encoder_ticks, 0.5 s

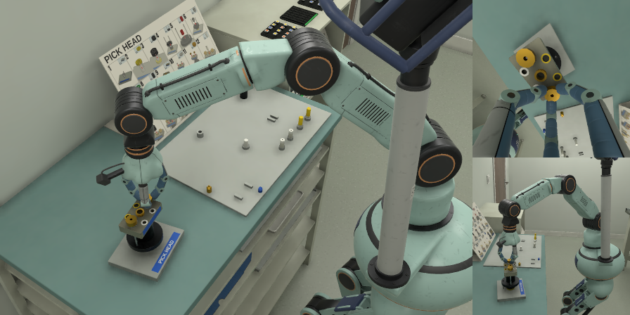R joints -51 38 66 -7 69 93, 382 471 158, 0 1 -100, 76 -64 0, 17, tips 0 -16 146, 17 7 146, -13 8 145. Torso joints 258. Base. Camera -285 889 1041, 49 -52 -70, -72 -69 1
1471,2485,2804,1969,2837,3105,17,0,-16,146,17,7,146,-13,8,145,258,0,0,2048

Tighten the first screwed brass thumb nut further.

1472,2484,2803,1969,2839,3223,3,2,0,138,-11,2,131,3,-5,134,258,0,0,2048
